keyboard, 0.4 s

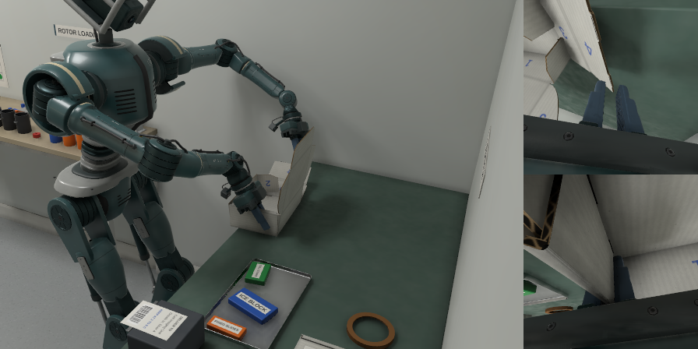R 35 757 1229, 52 83 -21, 37 0 93, 9. L 159 692 1589, 23 80 -55, 68 26 68, 15. Base. Camera 1592, 1 44 90, 100 -3 0

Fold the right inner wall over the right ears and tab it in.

R> f2 x2 L> a14 r24 s26 i8 e15 l2 z45
